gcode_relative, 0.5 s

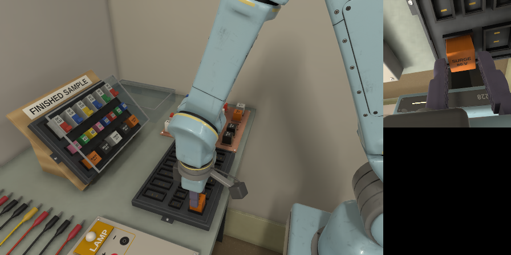R 387 11 913, -1 0 -100, 2 -100 0, 32. Base. Camera 265 350 1351, 30 -77 -57, -93 -37 1

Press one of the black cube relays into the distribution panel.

G91 G1 X-4.5 Y-81.5 Z19.4 A0.0 B0.0 C0.0 S34.7
